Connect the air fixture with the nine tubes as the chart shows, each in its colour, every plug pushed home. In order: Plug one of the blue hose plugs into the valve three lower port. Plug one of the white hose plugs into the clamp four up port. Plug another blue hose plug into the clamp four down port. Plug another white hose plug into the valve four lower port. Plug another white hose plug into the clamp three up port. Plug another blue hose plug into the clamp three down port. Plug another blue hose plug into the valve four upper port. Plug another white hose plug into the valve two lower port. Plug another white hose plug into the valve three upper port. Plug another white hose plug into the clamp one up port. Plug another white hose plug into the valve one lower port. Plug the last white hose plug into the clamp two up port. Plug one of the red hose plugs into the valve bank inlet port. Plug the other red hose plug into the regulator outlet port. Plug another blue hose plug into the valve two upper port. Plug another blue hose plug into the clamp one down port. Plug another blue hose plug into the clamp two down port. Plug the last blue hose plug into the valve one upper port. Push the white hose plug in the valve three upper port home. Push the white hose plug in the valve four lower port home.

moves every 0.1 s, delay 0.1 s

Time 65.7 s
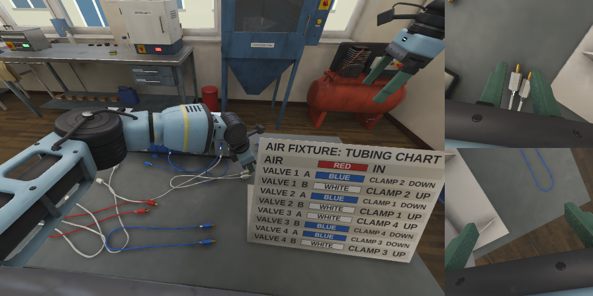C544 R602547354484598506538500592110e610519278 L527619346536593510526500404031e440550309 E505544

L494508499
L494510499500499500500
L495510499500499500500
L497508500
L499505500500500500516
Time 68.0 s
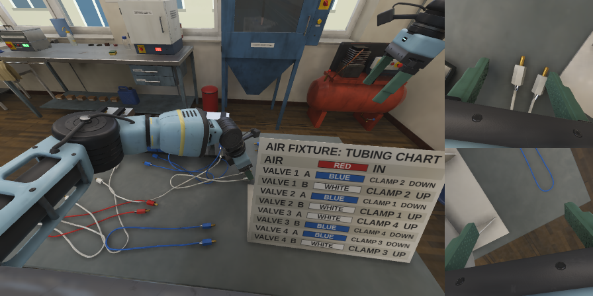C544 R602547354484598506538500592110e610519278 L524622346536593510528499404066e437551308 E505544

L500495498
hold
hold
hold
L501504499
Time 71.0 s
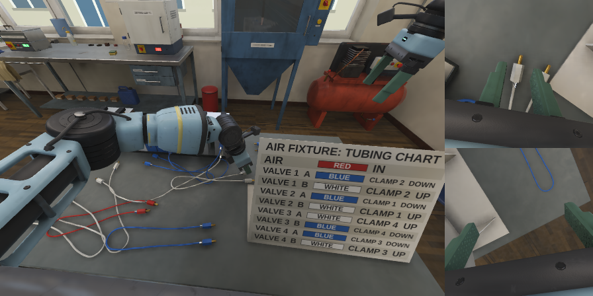C544 R602547354484598506538500592110e610519278 L524620345537592510528499404031e436550309 E505544

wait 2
L500503500500500500496
L500505500
L500507500500499501500
L500508501
L499510501
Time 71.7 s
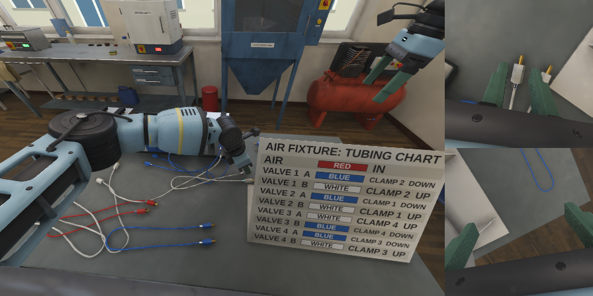C544 R602547354484598506538500592110e610519278 L524622345536593510529500404027e437551308 E505544

L499512500
L500510500
L500507500
L500504500
hold
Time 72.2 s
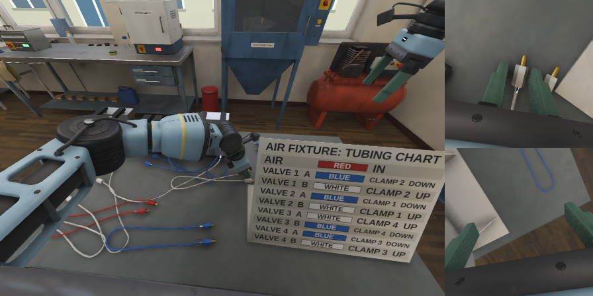C544 R602547354484598506538500592110e610519278 L524627346536593510529500404027e437554308 E505544

hold
L500503500500500500473
hold
hold
hold
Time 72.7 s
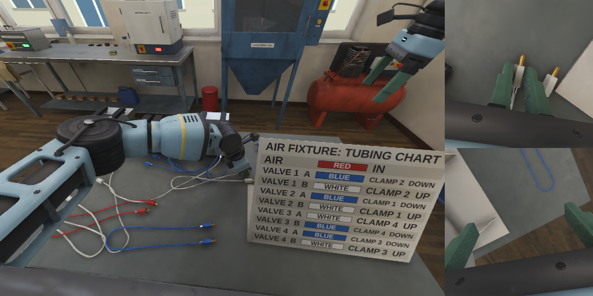C544 R602547354484598506538500592110e610519278 L524627346536593511529500404015e437554308 E505544

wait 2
L500495500
L500487500e499489501
L500473501e497481501
L497463500500498500500e493477501
L488460501500492500500e485474500
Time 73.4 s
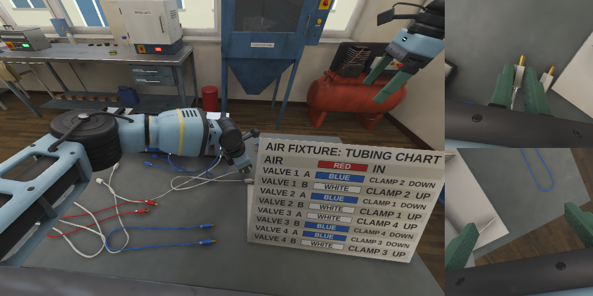C544 R602547354484598506538500592110e610519278 L523621346536593511529500404015e436550308 E505544

L477462503500485500500
L464473505500479500500
L453486506499475500500
L446494507499474500500e461486491
L444498507500474500500e462487489
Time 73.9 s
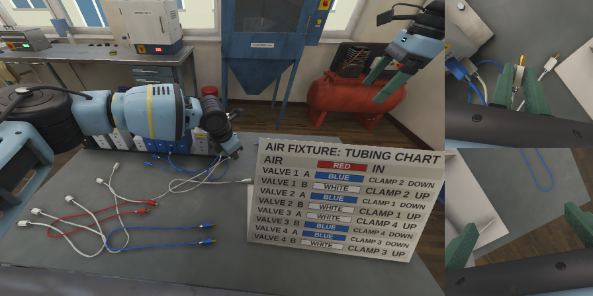C544 R602547354484598506538500592110e610519278 L508604348531593522557500418015e422537307 E505544

L444500506500474500500e462491487
L443502506499473500500e466496487
L444504506499473500500e468498486
L447510506500474500500e472503487
L454520505500475501500e481508491
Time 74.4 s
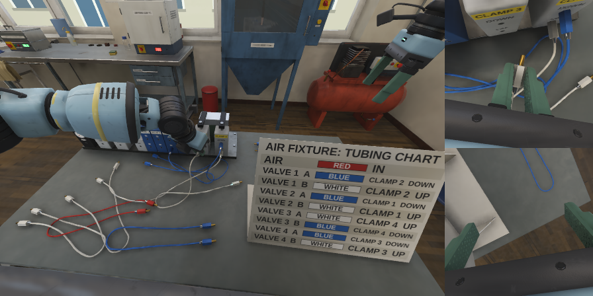C544 R602547354484598506538500592110e610519278 L477605351517593533590499456015e401533300 E505544

L463528506500476501500e490512496
L476526510500483500500e499512501
L488520512500491500500
L496510511500496500500
L500505507
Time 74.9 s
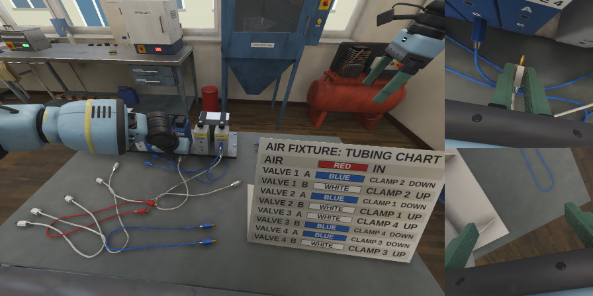C544 R602547354484598506538500592110e610519278 L460616355504593537599500490015e396538298 E505544

L501501504
hold
hold
hold
L500500501
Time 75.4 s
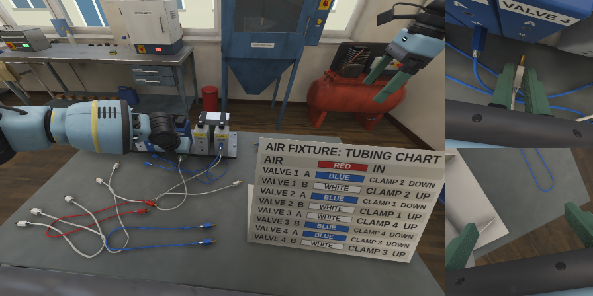C544 R602547354484598506538500592110e610519278 L460618358503593537600500492015e397539298 E505544

L499500503501500500500
L498500505
L498499505501500500500
L498499505501500500500
L498499505501499500500
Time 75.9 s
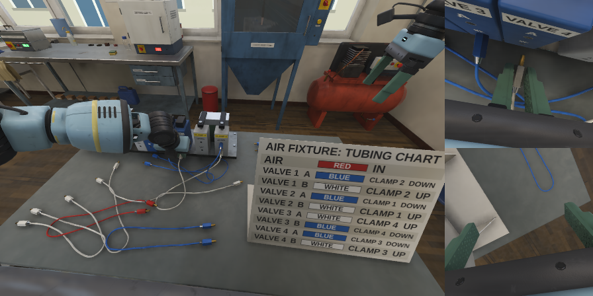C544 R602547354484598506538500592110e610519278 L459617360503592538600500492015e397540298 E505544

L498500505501499500500
L499500506
L500500506
L501500505
L501500505
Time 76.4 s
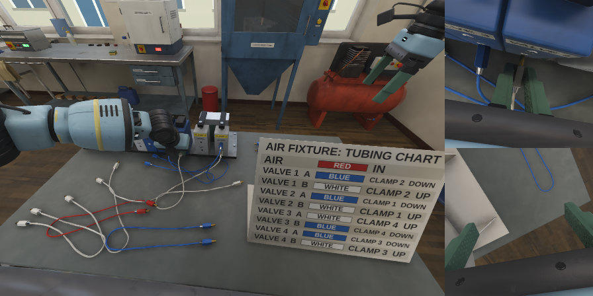C544 R602547354484598506538500592110e610519278 L459617363503592540600500493015e398540299 E505544

L500500505
L501500507
L501500508
L501500508
L501500509
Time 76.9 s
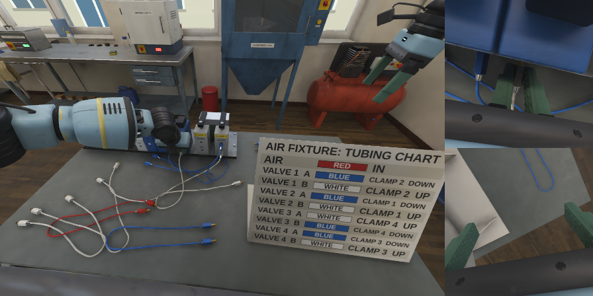C544 R602547354484598506538500592110e610519278 L459617365503592539600500493015e400541300 E505544

L501500511
L501500512
L501500513
L502500513
L502500516
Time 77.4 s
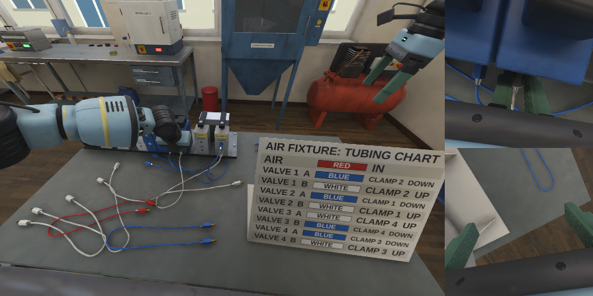C544 R602546354484598507538500592110e610519279 L459617367503593537600500492015e401541301 E505544

L500502502500500500500
L501501503502500499500
L501501503
hold
hold
